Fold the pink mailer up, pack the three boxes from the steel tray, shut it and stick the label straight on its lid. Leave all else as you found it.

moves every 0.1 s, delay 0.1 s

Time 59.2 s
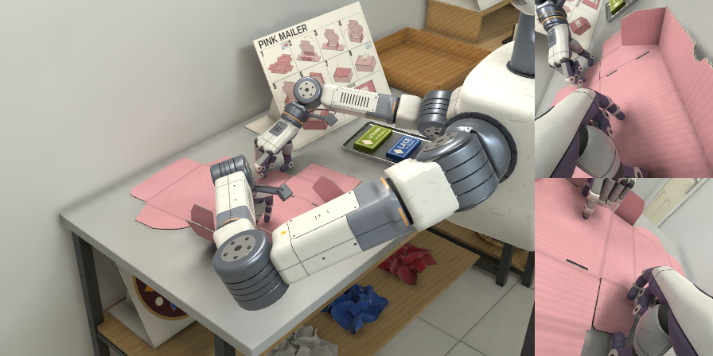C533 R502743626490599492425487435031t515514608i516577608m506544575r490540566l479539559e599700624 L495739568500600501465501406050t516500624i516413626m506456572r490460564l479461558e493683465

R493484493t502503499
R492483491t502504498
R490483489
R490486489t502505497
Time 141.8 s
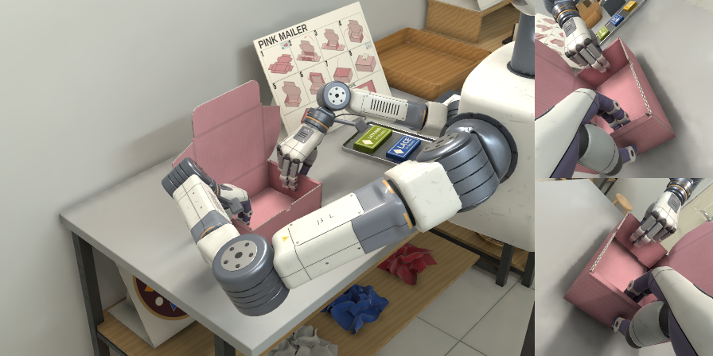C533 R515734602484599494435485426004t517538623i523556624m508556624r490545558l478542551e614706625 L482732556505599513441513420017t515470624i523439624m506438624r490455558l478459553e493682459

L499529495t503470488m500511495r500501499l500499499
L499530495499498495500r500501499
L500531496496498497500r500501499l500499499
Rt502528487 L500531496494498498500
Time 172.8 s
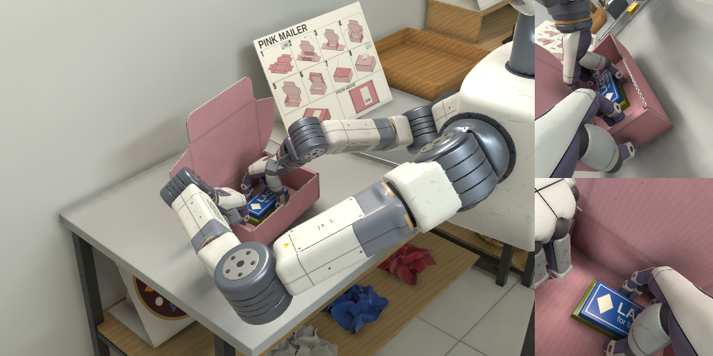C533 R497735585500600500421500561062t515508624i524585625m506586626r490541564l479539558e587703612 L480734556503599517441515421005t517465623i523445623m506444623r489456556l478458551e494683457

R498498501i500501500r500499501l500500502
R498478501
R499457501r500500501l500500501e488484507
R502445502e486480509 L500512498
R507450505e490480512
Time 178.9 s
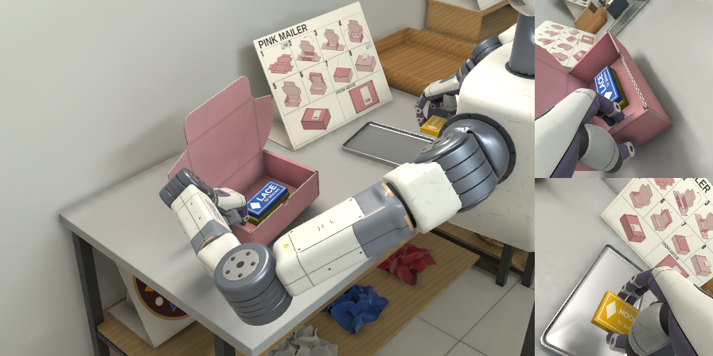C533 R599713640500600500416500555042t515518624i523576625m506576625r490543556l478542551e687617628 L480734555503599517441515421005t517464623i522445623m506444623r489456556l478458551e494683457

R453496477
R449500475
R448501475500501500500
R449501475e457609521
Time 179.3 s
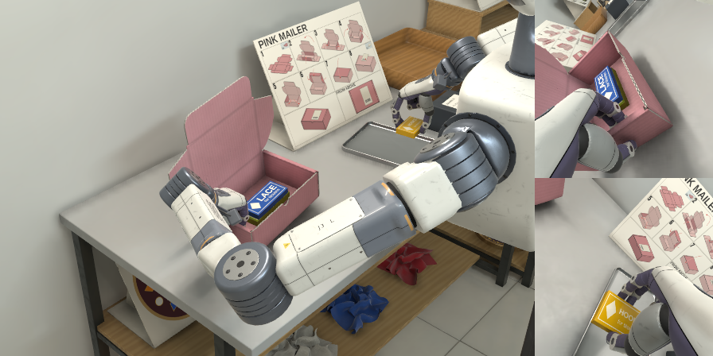C533 R580712631500600500417500556042t515518624i523576625m506576625r490543556l478542551e679647640 L480734555503599517441515421005t517464623i522445623m506444623r489456556l478458551e494683457

R448501474500501500500e441601513
R447502473500501499500e429584507
R446502472e422567501
R446502472e422548497
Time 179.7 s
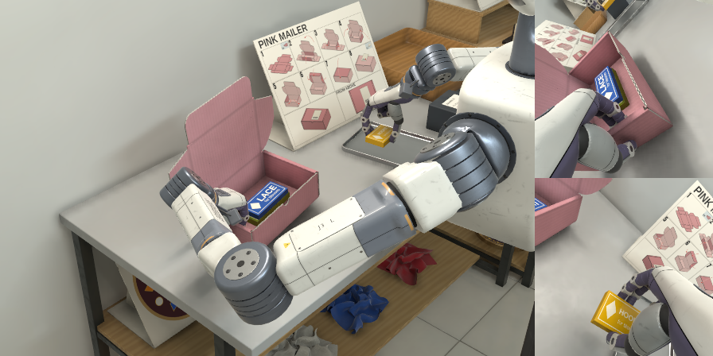C533 R561712620500600499418500557042t515518624i523576625m506576625r490543556l478542551e654681643 L480734555503599517441515421005t517464623i522445623m506444623r489456556l478458551e494683457

R446501472500501500500e424534493
R447501473
R447502473
R446502473500501500500
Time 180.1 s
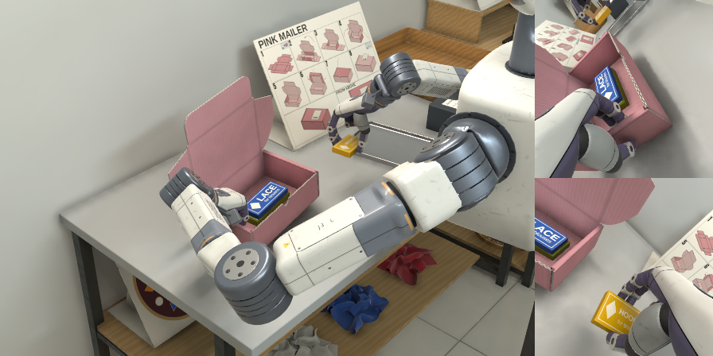C533 R541712609500600499418501558042t515518624i523576625m506576625r490543556l478542551e625693639 L480734555503599517441515421005t517464623i522445623m506444623r489456556l478458551e494683457

R447502473
R447502473
R447503473500501500500e446501477
R447503473e448497475
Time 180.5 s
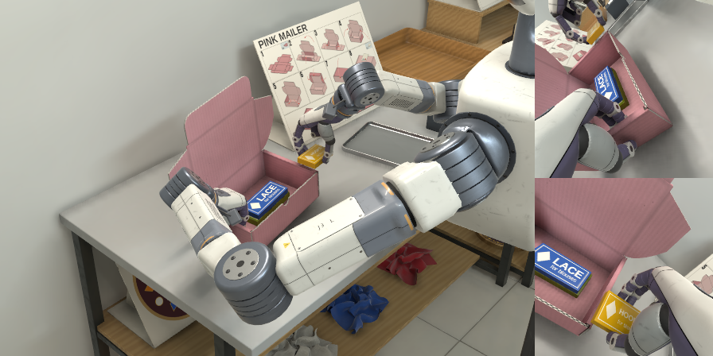C533 R520713598501600499419501559042t515518624i523576625m506576625r490543556l478542551e602696630 L480734555503599517441515421005t517464623i522445623m506444623r489456556l478458551e494683457

R447503474e451495473
R448504474500501501500e455495472
R456512478
R467521484
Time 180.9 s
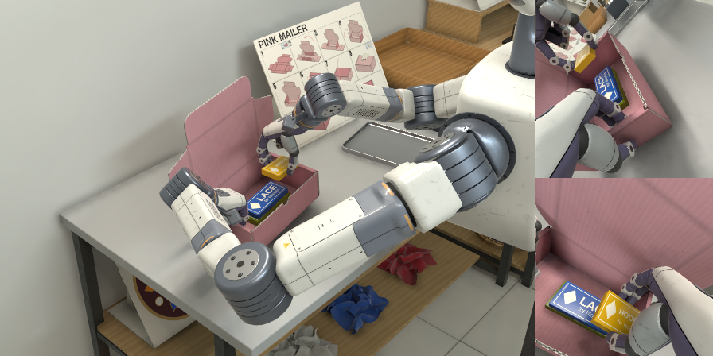C533 R501714588500600500420501560042t515518624i523576625m506576625r490543556l478542551e585694619 L480734555503599517441515421005t517464623i522445623m506444623r489456556l478458551e494683457

R482534492
R492541498t500522495i500489498m500489497
R498538501
R499527502t500518496i499491499m500491498
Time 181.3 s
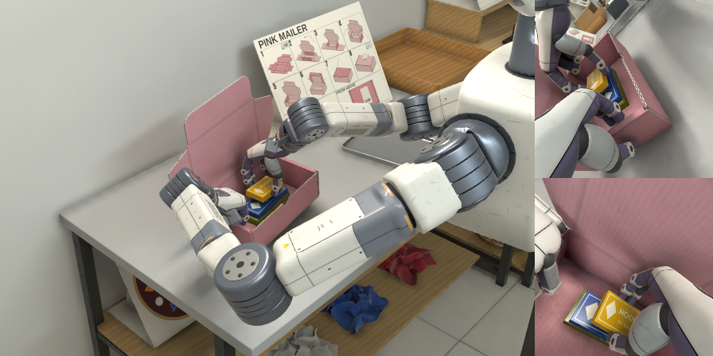C533 R497728585500600500420500560042t514518624i524576625m506576625r490543556l478542551e585698615 L480734555503599517441515421005t517464623i522445623m506444623r489456556l478458551e494683457

R500515501t501507499i499497499m500496499
R499508501t501499500i499501500m500501500
Rt501497500i500503500m500503500
Rt501496500i500505500m500505500
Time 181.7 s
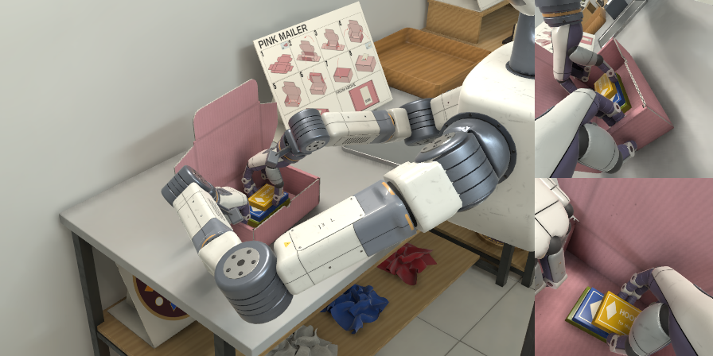C533 R497731586500600499420500560047t514516624i523577625m506578625r490543556l478542551e586700614 L481734556502599517441515421005t516465623i522445623m506444623r489455557l478458551e494683457

Rt501492500i500509500m500508500r500498503l500500502
Rt501492500i500506500m500505500r500498507l501498505
Rt501495500i500502500l500499503 L500512498
Rt500499500r500500503l500498504
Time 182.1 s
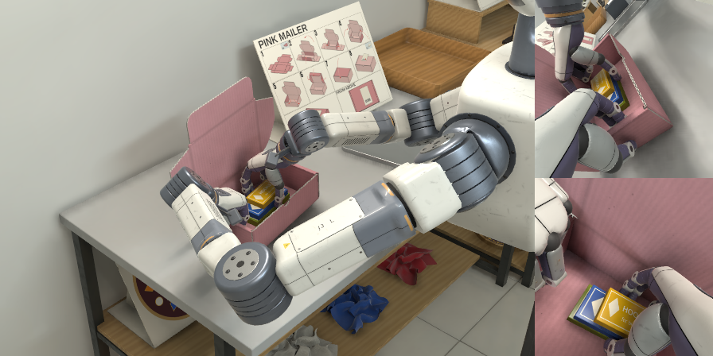C533 R497731586500600499420500560062t515507624i523585625m506584625r490541562l478540555e586700614 L480734555503599517441515421005t517464623i522445623m506444623r489456556l478458551e494683457

Rt500502500r500500502l500499504
Rr500500502l501499503
Rr500500502
Rr500500502l501500501
hold
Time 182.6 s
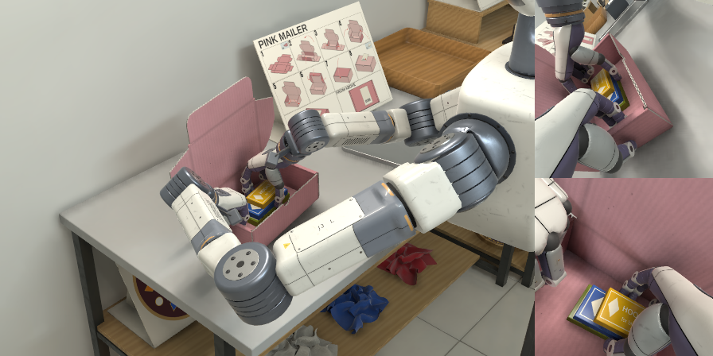C533 R497731586500600499420500560060t515509624i523584625m506584625r490541565l479539559e586700614 L480734555503599517441515421005t516464623i522445623m506444623r489456556l478458551e494683457

R498492500t500505500i500495500m500495500 L501512499498500498500
R498473500e492488504 L501512500496500500500e498498504
R498456500t500505500i500495500m500495500e487481506 L502512501494499501500
R499449501i500499500m500499500e484478506 L502511501493499502500
R499458501500500499500t500509499i500496500m500496499r500500499l500500499 L503511501493499502500
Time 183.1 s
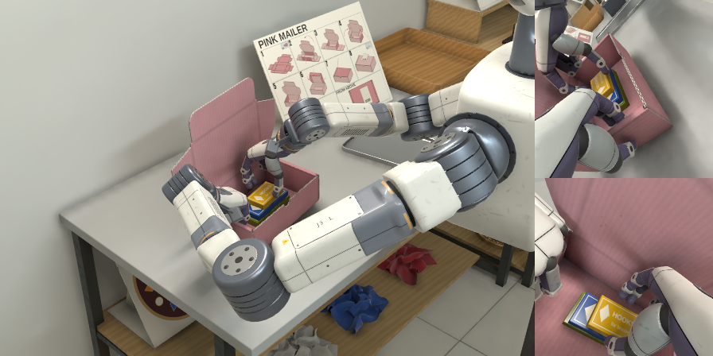C533 R497719586499600500420500560050t515514624i523579625m506579625r490541566l479539559e582694616 L481734556500599513441510420005t516465623i522445623m506444623r489456556l478458551e493681458

R498477500t500502500i500499500m500498500r500499500l500499500 L502512501493500502500
R498493500t501509499i500494499m500494499r500500498l500500499 L502512501494500502500
Rt500497500i500501500m500501500r500500501l500500501
L502511500497499499500
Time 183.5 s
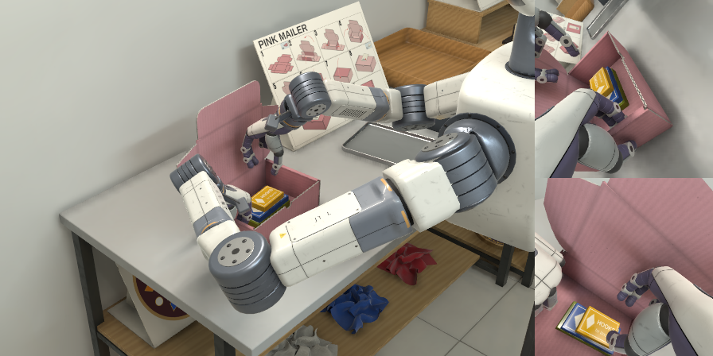C533 R497710585500600500420500560038t516521624i523575625m506574624r490540565l479539559e580691617 L481734556494600506441501420005t517464623i522445623m506444622r489456555l478458551e492679460

Rm500503501
hold
hold
R498502500 L501511499
R496501498 L499511496 B500497499
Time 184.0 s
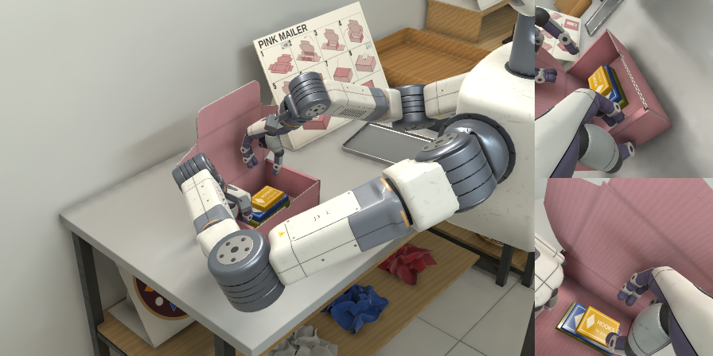C533 R497710585500600500420500560046t515516624i523578625m506578625r490540566l479539560e580691616 L481734556494600505441500419005t516464623i522445623m506444622r489456555l478458551e492679460

R493501494 L497511493 B499494498
R491501492500499500500 L494511490 B499492497
R489501489 L493511487498499498500 B499490496
R486501486500499500500 L490511484 B498488495
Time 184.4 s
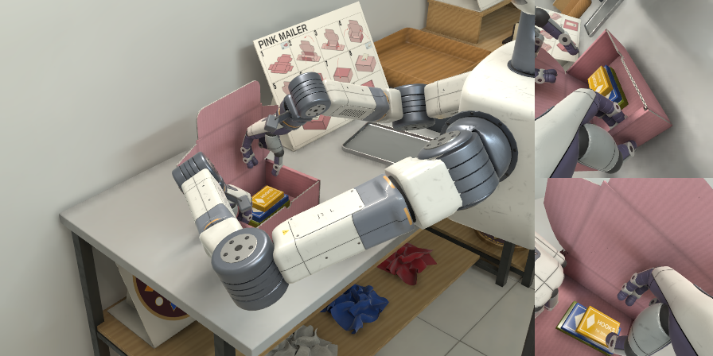C533 R497710585500600500420500560046t515516624i523578625m506578625r490540566l479539560e580691616 L481734556494600504441500419005t516464623i522445623m506444622r489456555l478458551e494679461

R485501484500499500500 L489511482 B498486494
R485501483 L488511481499499499500 B499485494
R484501483500498500500 L488511481499498498500 B498485494
R484501484 L488511481499498498500 B498485494
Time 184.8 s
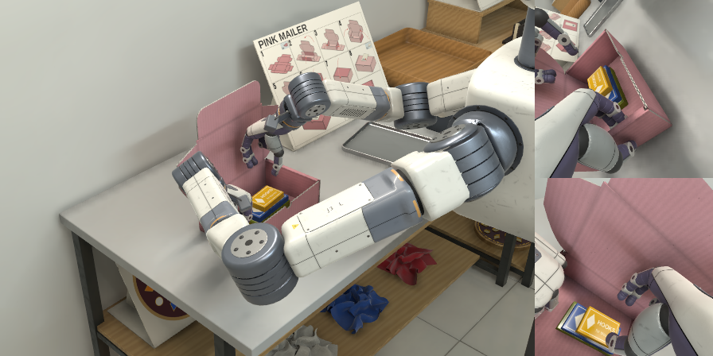C533 R497711585500600500420500560046t515516624i523578625m506578625r490540566l479539560e581690616 L481734556493600504441500419005t516464623i522445623m506444622r489456555l478458551e498678463

R486501484 L489511482 B499486494
R487502487500499500500 L490511484 B499488495
R489502490 L492511488499499498500 B499491496
R491501492 L494511490 B499493497
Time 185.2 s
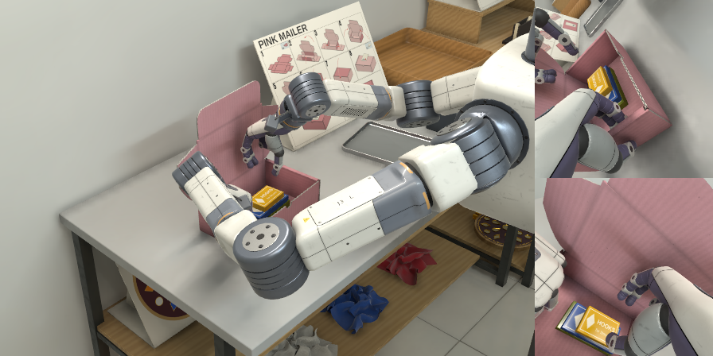C533 R497711586500600500420500560046t515516624i523578625m506578625r490540566l479539560e582688615 L481734557494600504441500420005t516464623i522445623m506444622r489456555l478458551e501677465

R494501495 L496511493 B500496498
R496501498
hold
hold
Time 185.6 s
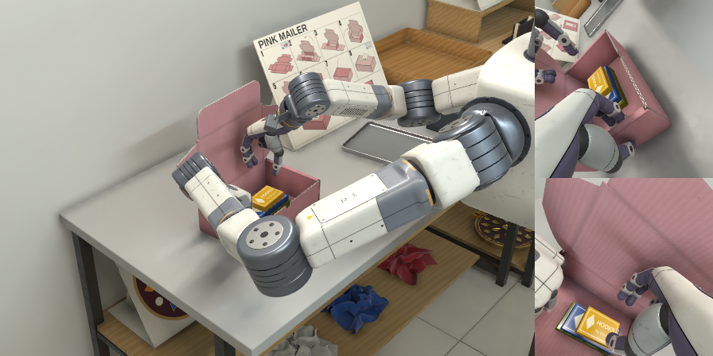C533 R497710586500600500420500560046t515516624i523578625m506578625r490540566l479539560e582688615 L481734556494600504440500420005t516464623i522445623m506444622r489456555l478458551e502677465

hold
hold
R499491503504500505500t500505501i500495500m500495500e501493509 L496502501501500500500
R499480505509500511500e502486517 L495502501501500501500
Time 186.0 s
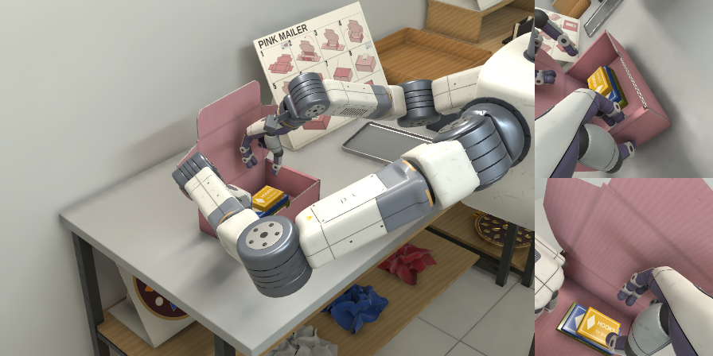C533 R497709586498600502420498560044t515517624i523576625m506576625r490540566l479539560e582687616 L481734556493600505440500420005t517464623i522444623m506444623r489456555l478458551e502676465

R500473506512500515500t500505500i500495500m500495500e503485519 L495502502501500501500t501482493i500507498m499506498
R502472505512500516500t500501500i500499500m500499500e503490514 L498502501
R503472505511500515500t500507499i500497500m500496499r500500499l500500499e503493511
R502473506511501515500t500502500m500498500r500499500e503493510
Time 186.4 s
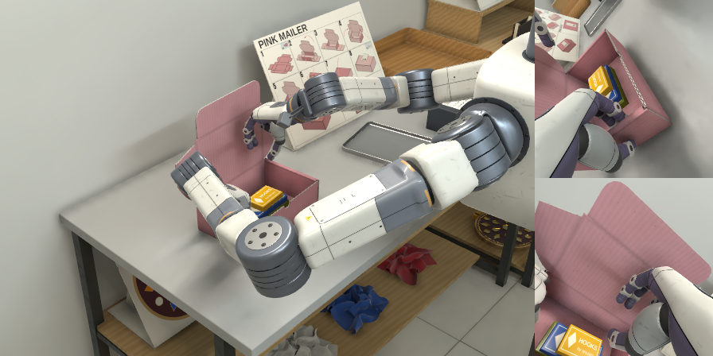C533 R496698588477596517424471558034t515523624i523572625m506572625r490540566l478539560e583683622 L480734557492600505440499420004t517463623i524444624m506444623r489456556l478458551e502676465

R501474506512501515500t500507498i500496499m500496499r500500499e503492510
R501474505512500515500t500499500i500499500m500500501r500500501l501500500e502491509
R501474506512500515500e502491509
R501474506512500515500m500501500
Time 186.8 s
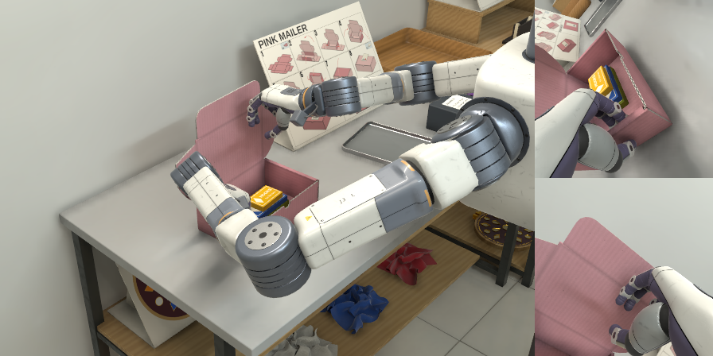C533 R496687591458585532432448552029t515525624i523569625m506570626r490540566l479539559e584679626 L480734557492600505440500420004t517463623i524444624m506444623r489456556l478458551e502676465

R501474506512500515500
R500475506512500515500
R500475506512501516500
R499476507511501515500e502489509
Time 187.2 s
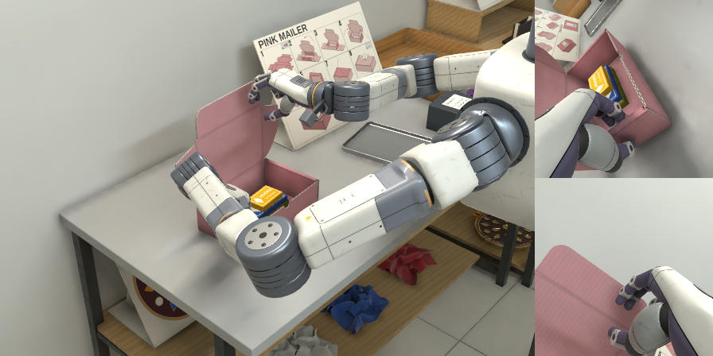C533 R496676594442568545446427542030t515524624i523569625m506570625r490540566l479539559e585676629 L480734557492600505440500420004t517463623i524444624m506444623r489456556l478458551e502676465

R493483511508500511500
R484491516505500506500
R477500519502500503500
R475503519501500501500
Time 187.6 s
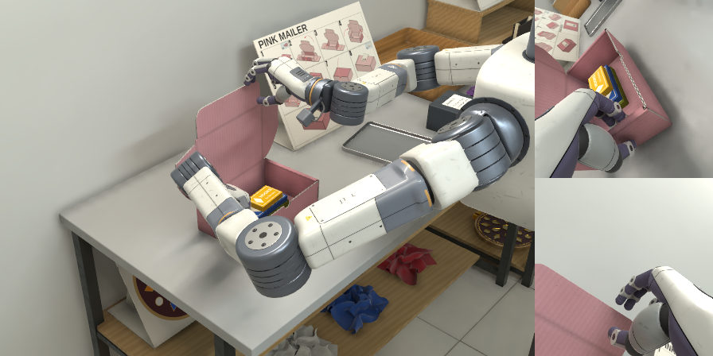C533 R491671599435558550455418536031t515524624i523569625m506570625r490540566l479539559e585673631 L480734557492600505440500420004t517463623i524444624m506444623r489456556l478458551e502676465

R483504513
R493502506
hold
Lt501482494i498508497m500507497
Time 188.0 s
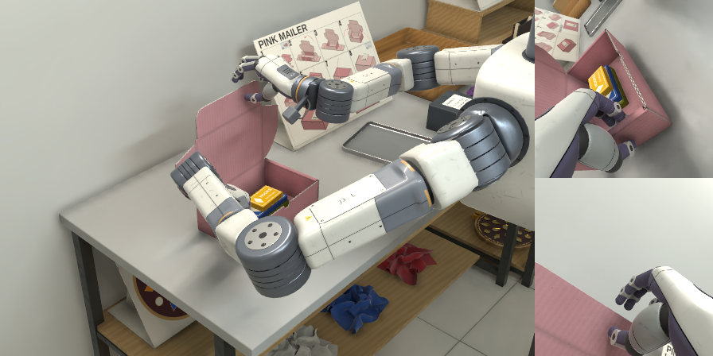C533 R487671603435558550455418535031t515524624i523569625m506570625r490540566l479539559e586673631 L480734557492600505440500420004t517463623i524444624m506444623r489456556l478458551e502676465

R499501500
R499508500e500500500 L501504500t502473488i497513495m499512494r500501500
R499520500e502506499 L503508500t503468484i497515493m499514493
R499525501t500503500i500499500m500499500r500500499e503510498 L504509499t504467483i497516493m499515492
R498520501501500501500t501511498i500495499m500495499r500500498l500500498e503510498
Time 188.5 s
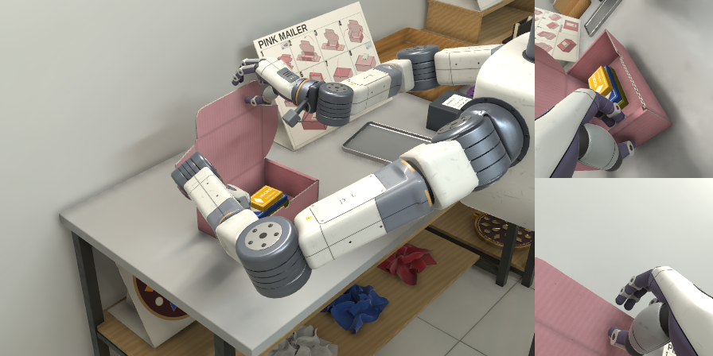C533 R487676603435558550455418535030t515524624i523569625m506570625r490540566l479539559e586675631 L480734557492599506440500420003t516463623i522445623m505445623r489457556l478458551e502676464

R498511501t500505499i500498499m500498499r500500499l500501500e501505499 Lt505466483
R498505501t501511497i500494498m500495498r500501498l500501498 L501509500
R498503501500500500500t499495501i500500501m500501501r500500501l500500501
Rt500497501i500500501m500501501
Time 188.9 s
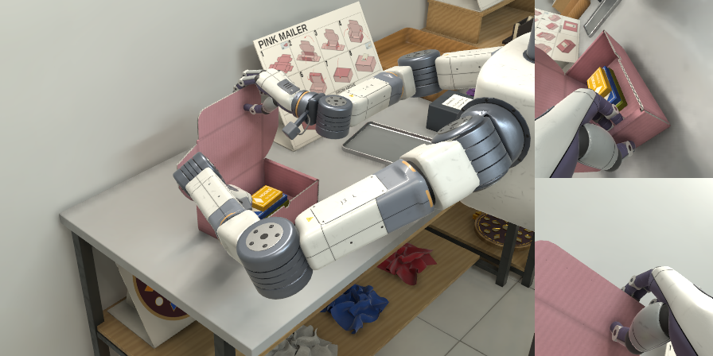C533 R487679603434556551456417535019t516532623i524568624m506565623r490541564l479540558e587677631 L481734556491599506440500420003t514464623i519446623m501445623r489457556l478458551e502677464

Rt501507498i499495499m500497499r500500499l500499500
Rt503524492i498487496m499489496r500500497l500500497 Lt506465482i501514494m504515492
Rt504534485i498482494m499485493l501500497
Rt503527487m499489495r500500497l501501497
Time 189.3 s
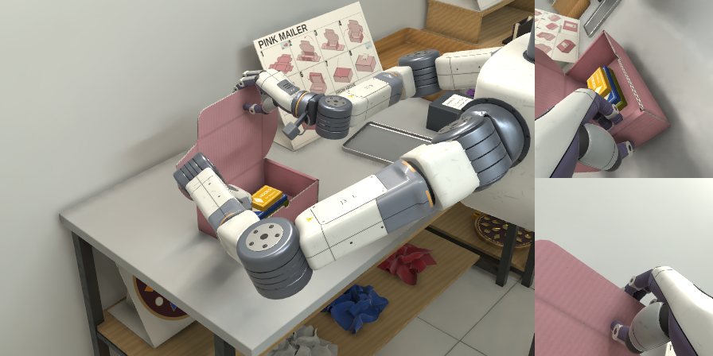C533 R487679603434556550456417535009t516538621i523565624m506560622r490540563l479539557e586677631 L481734557491599506440499420003t514464623i521445623m504445623r489457556l478458551e502677464

R496505502501500501500t503523489i498483495m500488495r500500497 Li499515493m500514493
R493509505503500504500m500487495r500500497l500500498
R491516507505500506500t503523489m500487494r500500497l500500498
R489521508506500507500t503523489i499487496m499486494l500501498 Li496515493m504515491
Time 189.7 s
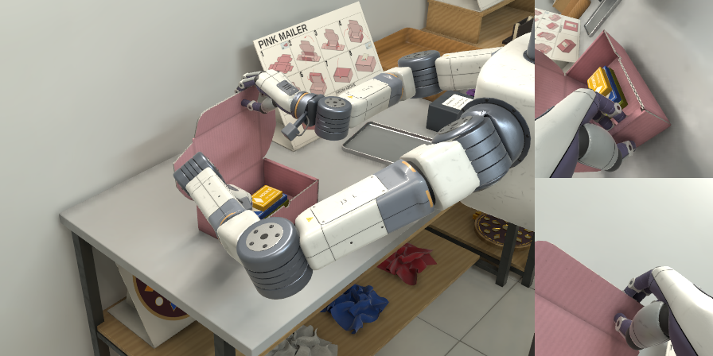C533 R486680603433554551458416534000t516543620i522559623m506558622r491540560l479540554e587678630 L481734557491599506440500420003t514464623i524446624m501445623r489457556l478458551e502677464

R489523508507500508500t502521490i499486495m498484492r500501498l500501498
R489525508507500508500t502517492i498485495m498482491 Lm502515492
R489526508507500508500e500509493 Lm498512494
R489528508506500507500t503518490i498484494m504484492r499501499l500501499e499508492
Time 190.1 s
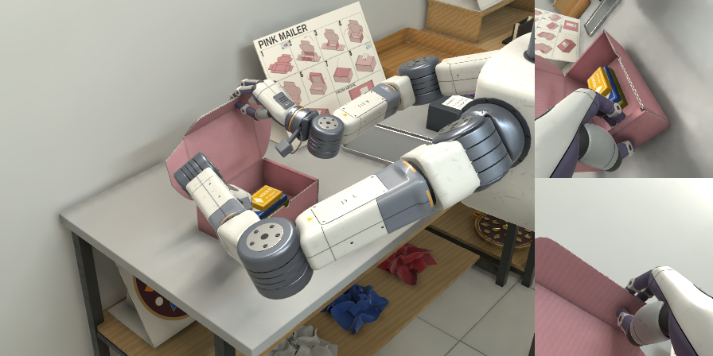C533 R482685606427540556469408525000t516550618i523561624m500560625r491541557l479541552e587681628 L481734557491599506440500420003t515463623i523445624m506445623r489457556l478458551e502677464

R491527508505500506500
R492524506503500504500r499502500
R499512500500499499500t501507496i498490497m501489496r500501501 L500506500500501499500t503481493i498508497m500507497
R509497492494499491500t499499500i499498499m499498499r501500501l500499501 L497502500501501500500t500499500i500501500m500501500
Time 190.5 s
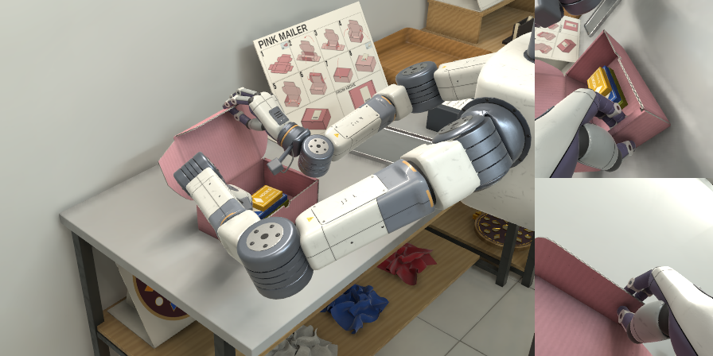C533 R479691609425529559478404519000t517553618i524563625m503564626r490541555l478542551e586684625 L481734557491599506440499420003t514463623i523445624m506445623r489457556l478458551e502677464

R516483487489499486500t499497500i499501499m498501499 L496500501t500502500i500498500m500498500
R516475487487500484500t499496500i499503500m498503499r500499500e503486513 L497500501t500504500i500496500m500496500
R515472488489500485500t499483503i500510500m499509499r500499502l500500502 Lt500509500i500491500m500491500r500501502l500501501
R513472489491500488500t499472505i500517500m502516500r499499505 Lt500509500i501490501m500489501r500502504l501502505
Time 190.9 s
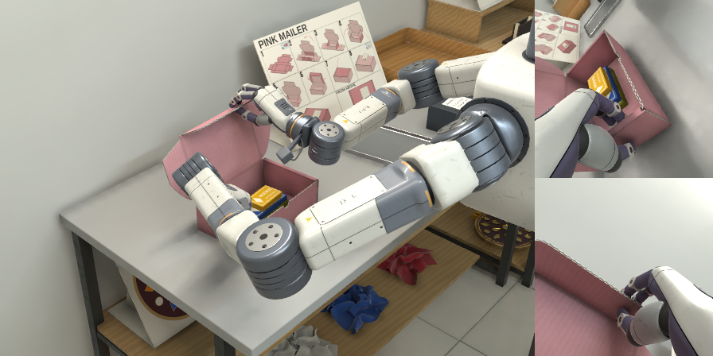C533 R485685604431549553462413531004t515547618i523566625m501566625r491541556l478541552e587679630 L480734557491599507440500420011t515467624i523441624m507441623r489457556l478458551e502677464

R518473486492500491500t500475505i501511500m503510500r499501506l501499505 Lt500505500i501494501m500493501r500501504l501501503
R525474482493500492500t500484503i500503500m504504500r500500505l500499503e497490502 Lm500498501r501501508l501501505
R528481486491500496500t500492501r500500504l500500503e501496503 L500489500t500502501i500497501m500498501r501501507l501501504
R525494499488502502500i500499500l500500502e509507506 L500468499i500497500r500501508l501501504
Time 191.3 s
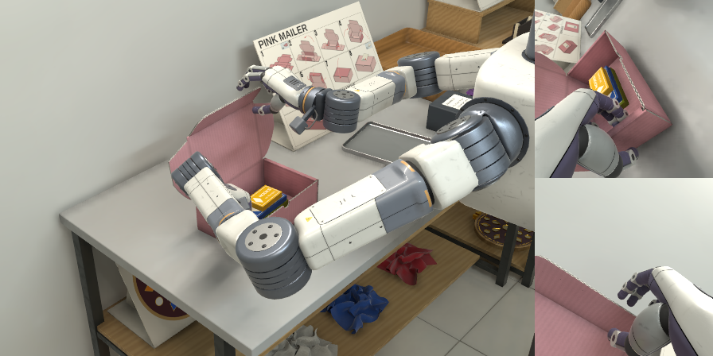C533 R494675598438563547451422539044t515519624i523578625m505578625r490540563l478540556e587676631 L480733557491599507440500420026t515474624i524433625m507433625r490459562l478460556e502676464

R520507512484504508500m501500500r500500502e517518508 L498454499500498499500t500510500i500490500m500490500r500500504l500500502
R518511518483504510500t500499500 L498455499502496497500i500491500r499500500l500500501
R517511518483504510500r500500501l501500501 L496467497504492494500r500500498
R517511517484504510500 L494480494505487492500
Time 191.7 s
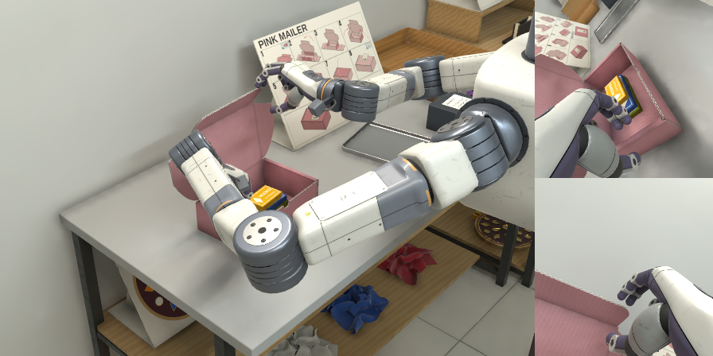C533 R502676602434566536460428557046t515517624i523578625m506578625r490540566l478540558e594684635 L480718556493599508443503418045t515483624i524424626m507423625r490460567l479461559e501671461

R516511516484504510500 L492489493506485490500
R517511517483504510500l500499501e526518507 L492493493507484489500
R517511518483504510500e526516507 L492493493507484489500
R517511518484504510500 L493493492507483489500
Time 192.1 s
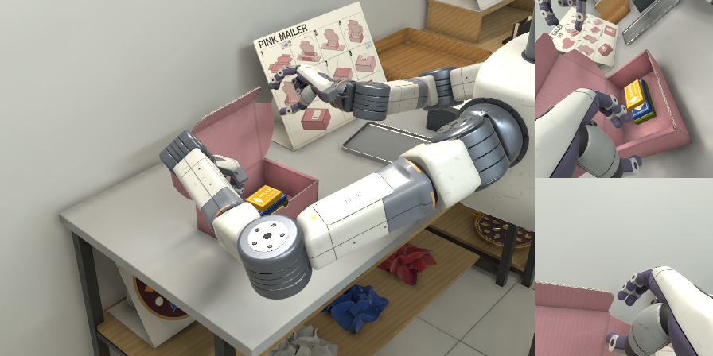C533 R508680608427563525472439574046t515517624i523578625m506578625r490540566l479539559e604691637 L477713554504599517462517409047t515484624i524423626m507422625r490460566l479461559e504670455

R517511517484504510500 L493493492507484489500
R517511516484504510500 L493493493507484489500
R516513517483504510500 L493493493507484490500
R514514518483503510500e528513503 L493493493507484490500
